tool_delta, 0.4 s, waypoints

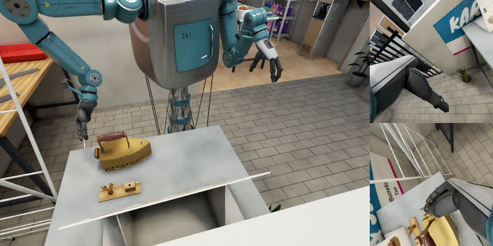R -383 499 520, 27 36 -89, -53 83 18, 6, tips 15 37 124, 21 59 126, 4 57 125. L 330 377 767, 0 100 0, -60 0 80, 96, tips 15 12 123, 21 -106 124, 4 -106 125. Base. Camera 618, -1 65 76, 100 1 0

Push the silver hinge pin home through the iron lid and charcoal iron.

R450537484529515488494t502513496i499491497m500496498 L500499500 B500500500
